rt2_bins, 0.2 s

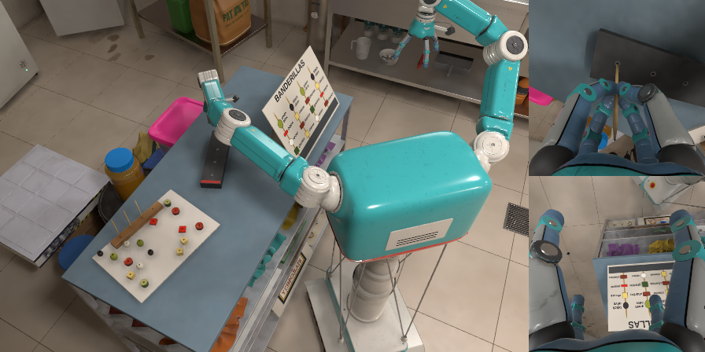R 439 -204 399, 0 0 -100, 0 100 0, 126, tips 0 -73 123, 72 0 123, 0 72 123, -72 0 123. L 580 499 116, 1 -1 -100, -72 -69 0, 1, tips 0 7 123, 8 0 123, 0 -8 124, -7 0 123. Base. Camera -676 528 1313, 62 -10 -78, -22 -97 -5

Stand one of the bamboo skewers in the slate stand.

0 128 128 128 128 128 128 0 128 128 128 128 128 128 128 128 128 128 128 128 128 128 125 128 128 128 255 128 128 128 128 128 128 128 128 128 128 128 128 128 128 128
